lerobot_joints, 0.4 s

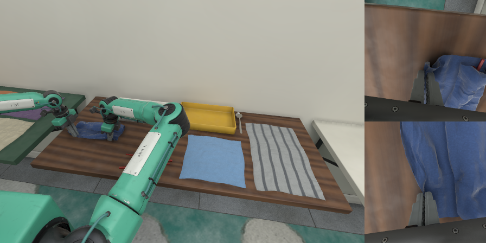R joints 103 20 -112 85 -69 64 -31, 640 -26 15, 0 21 -98, 100 -1 0, 2. L joints 101 36 -109 88 -70 71 -52, 648 166 15, -3 -21 -98, 99 -14 0, 5. Torso joints 472. Base. Camera -41 -431 698, 78 4 -62, 8 -100 4
{"right_j1.pos": 103.4, "right_j2.pos": 20.3, "right_j3.pos": -111.5, "right_j4.pos": 85.2, "right_j5.pos": -69.4, "right_j6.pos": 64.3, "right_j7.pos": -31.3, "right_grip.pos": 2, "left_j1.pos": 101.2, "left_j2.pos": 36.3, "left_j3.pos": -108.7, "left_j4.pos": 87.9, "left_j5.pos": -70.4, "left_j6.pos": 70.6, "left_j7.pos": -51.9, "left_grip.pos": 4, "t1.pos": 472.5, "forward.pos": 0.0, "left.pos": 0.0, "turn_left.pos": 0.0}

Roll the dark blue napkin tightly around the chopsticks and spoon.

{"right_j1.pos": 103.2, "right_j2.pos": 20.1, "right_j3.pos": -111.5, "right_j4.pos": 84.7, "right_j5.pos": -69.4, "right_j6.pos": 64.4, "right_j7.pos": -31.5, "right_grip.pos": 3, "left_j1.pos": 101.0, "left_j2.pos": 36.1, "left_j3.pos": -108.8, "left_j4.pos": 87.5, "left_j5.pos": -70.6, "left_j6.pos": 70.4, "left_j7.pos": -52.0, "left_grip.pos": 4, "t1.pos": 472.2, "forward.pos": 0.1, "left.pos": 0.0, "turn_left.pos": 0.0}
